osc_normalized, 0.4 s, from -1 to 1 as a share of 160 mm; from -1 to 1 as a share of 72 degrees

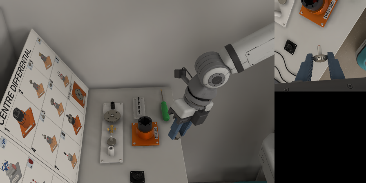R 493 51 101, 31 3 -95, -79 -55 -28, 27. Base. Camera 595 675 794, 1 -76 -65, -100 0 -2

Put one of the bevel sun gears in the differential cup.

[0.136, -0.145, 0.029, 0.222, 0.009, -0.353, 0.61, 0.000, 0.000, 0.000]
